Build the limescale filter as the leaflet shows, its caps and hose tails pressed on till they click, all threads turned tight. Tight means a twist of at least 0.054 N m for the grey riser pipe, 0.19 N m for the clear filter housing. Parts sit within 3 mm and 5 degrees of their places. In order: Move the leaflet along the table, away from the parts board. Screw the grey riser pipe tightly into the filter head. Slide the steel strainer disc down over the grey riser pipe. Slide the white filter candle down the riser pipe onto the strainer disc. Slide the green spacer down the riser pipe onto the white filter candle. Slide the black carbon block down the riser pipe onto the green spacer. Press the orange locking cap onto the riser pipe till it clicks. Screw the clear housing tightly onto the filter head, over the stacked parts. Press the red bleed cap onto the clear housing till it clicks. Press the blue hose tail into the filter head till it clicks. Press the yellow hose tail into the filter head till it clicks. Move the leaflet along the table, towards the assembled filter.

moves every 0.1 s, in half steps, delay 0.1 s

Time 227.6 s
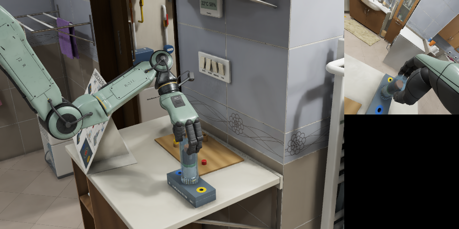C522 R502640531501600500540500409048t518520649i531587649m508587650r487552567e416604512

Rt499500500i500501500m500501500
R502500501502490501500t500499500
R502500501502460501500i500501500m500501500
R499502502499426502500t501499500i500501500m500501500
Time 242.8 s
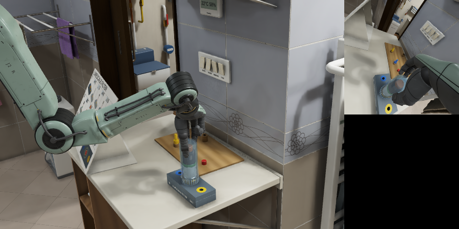C522 R502641532501600500521500598062t519515649i531596650m508597650r486549580e420604495

R499498502499432502500
R499498502499472502500
hold
hold
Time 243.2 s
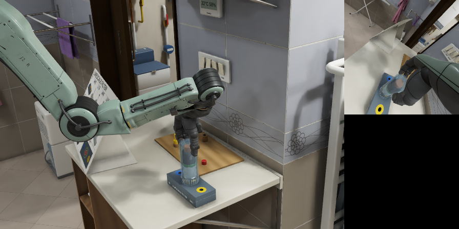C522 R503641532501600501466500594062t519515649i531596650m508597650r486549580e433599497

hold
hold
Rt500503500i500497500m500498500
R500500500499502502500t500505500i500495500m500495500
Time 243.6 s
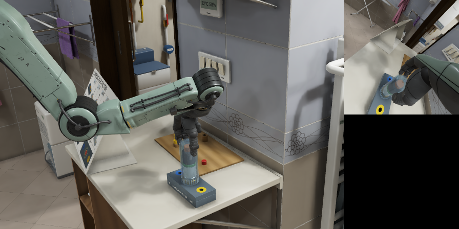C522 R502641532501600500466500594062t519515649i531596650m508597650r486549580e433598497

R500500500500504500500t500505500i500495500
R500500500500504500500t500504500i500495500m500495500
Rt500499500i500495500m500495500
R500500500500502500500i500495500m500495500
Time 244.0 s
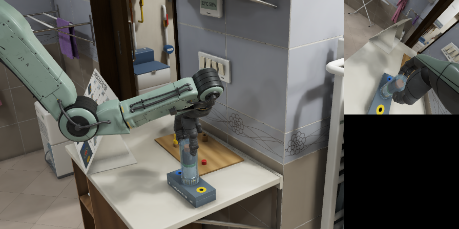C522 R502641532500600500468500595053t519519649i531591650m508592650r486549580e433599497

R500500500500504500500i499500500m500495500
R500500500500510500500t501507499i499498499m500498499r500500499
R501500498500540500500t501514498i499494499m500496498r500500496
R501500498500574500500t501520497i499491498m500493497
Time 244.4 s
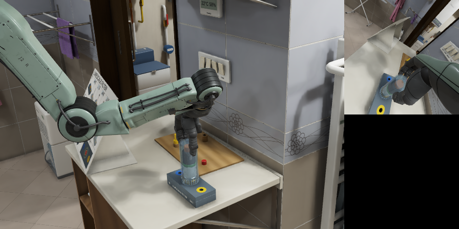C522 R502641532500600500471500596051t519518649i531589650m508588650r486549579e432599497

R498500499501588498500t501518498i499491499r500500496
R500500500501590498500i499490498m500491498r500500497
R500500500500584500500r500500497
R500500500500576500500t502517497r500501497
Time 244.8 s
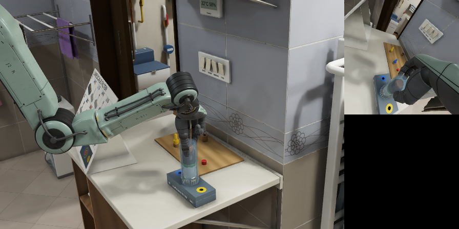C522 R503641532500600500532500595048t519521649i531589650m508588649r486549574e415606495

R500500500499574497500t503518497r500501497
R500500500499570497500
R499500502501566498500i499491499r500501497
R501500503500564500500
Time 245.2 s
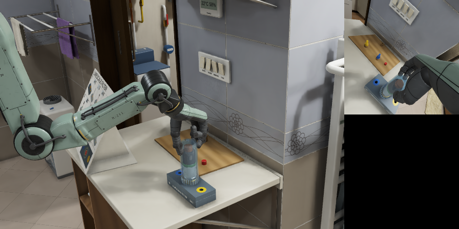C522 R503641532500600500578500563048t519521649i531588649m508587649r486550571e401609495

R501500503500562500500
R501500503498562499500r500501498
R501500503498564499500
R502500501500558500500
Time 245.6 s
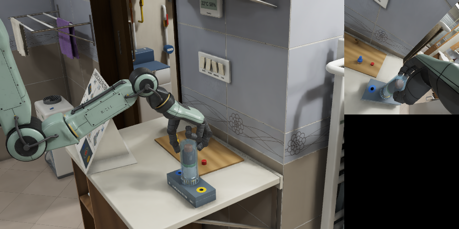C522 R503641532500600500598500519048t519520649i531588650m508587649r486551568e396610496

R502500501500534500500
hold
Rt506519497
hold
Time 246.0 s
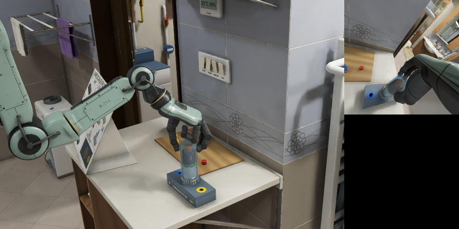C522 R503641532500600501600500492048t516520648i531587650m508587650r486551567e396610497

R502500501500508500500
R502500501500532500500t507519497m499492498
R502500501499550502500
R502498501499538502500
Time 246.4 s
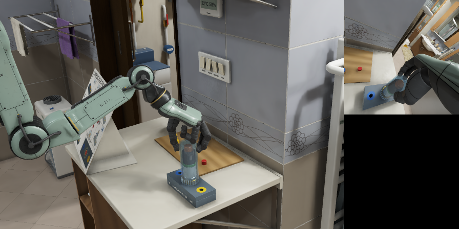C522 R503641532500600501599500487048t516520648i532587650m508587650r486551567e397609498

Rt509519497i498492498
hold
hold
R502500501500530500500
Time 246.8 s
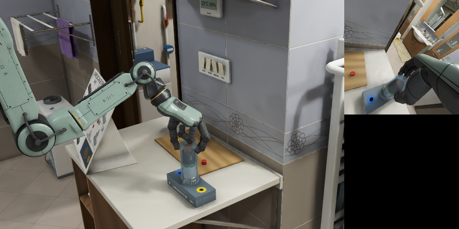C522 R503641532500600500594500467048t516520648i531587650m508588650r486551567e400609499

R502500501500556500500
R502498501498542499500t511519497
Rt514519498
R501498503500506500500t516519498i498491499
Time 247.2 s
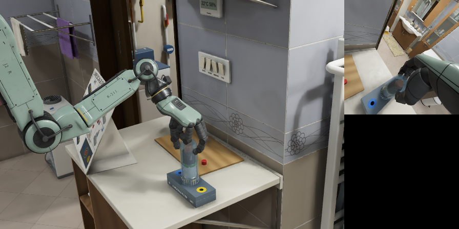C522 R503641531501600500584500445047t512521648i531587649m508587650r486551567e403608502

hold
hold
Rt512514498i498493498m500494498
Rt504505500i499498500m500498500
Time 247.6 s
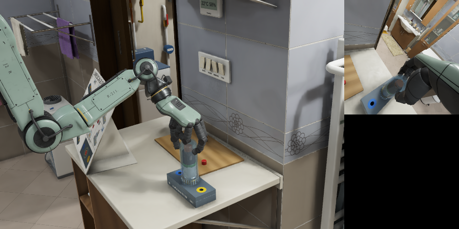C522 R502641531501600500583500445047t513521648i531588650m508587650r486551567e403608503

Rt500499500i500501500m500501500
hold
Rt501500500i500501500m500501500
Rt501500500i500501500m500501500
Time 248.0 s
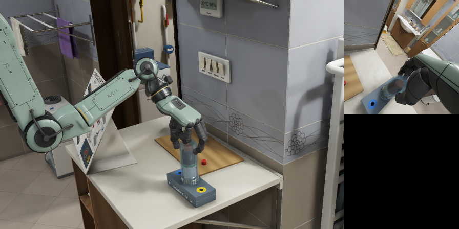C522 R503641532501600500583500444051t511519648i531589650m508588650r486551567e404608503

R502500501t502498500i500503500m500503500
Rt504494500i500507500m500508500r500499504
Rt507494500m500508500r500499506
Rt506497501m500505500r500499507
